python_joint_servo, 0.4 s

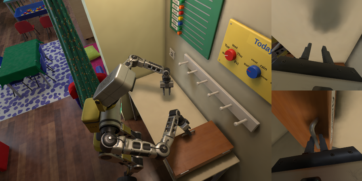R joints 69 10 -87 77 -144 91 44, 553 -63 119, 48 -32 -82, -30 82 -49, 17. L joints 80 63 -100 83 109 -67 99, 455 328 113, -3 -34 -94, 100 -8 0, 36. Torso joints 399. Base. Camera 288 -614 1284, -7 66 -75, 99 -4 -12
right.servo_j([1.202, 0.174, -1.525, 1.340, -2.518, 1.597, 0.760])
right.gripper.move(0.017)
left.servo_j([1.404, 1.100, -1.749, 1.454, 1.898, -1.162, 1.725])
left.gripper.move(0.036)
torso.move(0.399)
base.move(0.000, 0.000, 0.000)

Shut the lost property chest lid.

right.servo_j([1.208, 0.179, -1.517, 1.362, -2.509, 1.610, 0.765])
right.gripper.move(0.028)
